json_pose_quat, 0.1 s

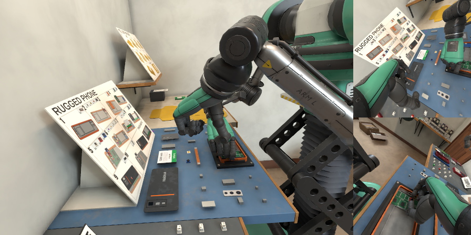R 306 36 17, -14 0 -99, -1 100 0, 5, tips 18 32 106, 18 61 108, 7 43 71, -10 41 63, -22 40 57. L 404 198 167, -11 -11 -99, -75 66 1, 36, tips 15 -12 112, 15 -82 113, 6 -44 74, -10 -40 66, -22 -39 59. Base. Camera 450 574 349, 3 -95 -32, -100 0 -8
{"right": {"position": [0.306, 0.036, 0.017], "rotation": [0.070, 0.003, -0.998, -0.001], "gripper": 0.005, "thumb": [0.018, 0.032, 0.106], "index": [0.018, 0.061, 0.108], "middle": [0.007, 0.043, 0.071], "ring": [-0.010, 0.041, 0.063], "little": [-0.022, 0.040, 0.057]}, "left": {"position": [0.404, 0.198, 0.167], "rotation": [0.075, 0.409, -0.909, 0.029], "gripper": 0.036, "thumb": [0.015, -0.012, 0.112], "index": [0.015, -0.082, 0.113], "middle": [0.006, -0.044, 0.074], "ring": [-0.010, -0.040, 0.066], "little": [-0.022, -0.039, 0.059]}, "base": [0.000, 0.000, 0.000]}

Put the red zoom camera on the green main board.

{"right": {"position": [0.306, 0.036, 0.018], "gripper": 0.006, "thumb": [0.018, 0.031, 0.106], "index": [0.017, 0.062, 0.108], "middle": [0.007, 0.044, 0.071], "little": [-0.021, 0.040, 0.057]}, "left": {"little": [-0.021, -0.039, 0.059]}}
